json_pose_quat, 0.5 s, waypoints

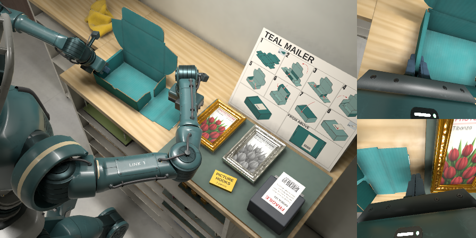R 536 -195 37, -1 2 -100, 18 -98 -2, 0. L 496 179 38, 48 2 -88, 5 -100 0, 9. Base. Camera -59 -721 1124, 42 40 -81, 67 -74 -1
{"right": {"position": [0.536, -0.195, 0.037], "rotation": [0.011, -0.996, -0.090, 0.003], "gripper": 0.000}, "left": {"position": [0.496, 0.179, 0.038], "rotation": [0.004, -0.969, -0.023, -0.247], "gripper": 0.009}, "base": [0.000, 0.000, 0.000]}

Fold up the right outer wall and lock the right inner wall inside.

{"right": {"position": [0.532, -0.192, 0.010], "rotation": [0.014, -0.996, -0.086, -0.001], "gripper": 0.005}, "left": {"position": [0.496, 0.179, 0.036], "rotation": [0.003, -0.969, -0.023, -0.246], "gripper": 0.002}}
